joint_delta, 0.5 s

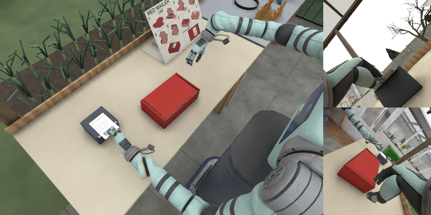R joints 49 48 -41 77 122 -75 -38, 531 -183 152, 2 14 -99, 19 97 14, 32, tips 13 17 104, 17 61 105, 4 61 105. L joints 7 15 0 81 15 12 -6, 564 318 85, 85 1 -53, -53 0 -85, 0, tips 13 -36 104, 17 -45 105, 3 -46 106. Torso joints 305. Base. Camera 197 457 829, 34 -42 -84, -75 -66 3

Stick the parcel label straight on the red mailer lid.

R501499500498501499499499t500500500i500500500m500500500 L440486535678532356528501t501490496i500508497m500506497 B500500500
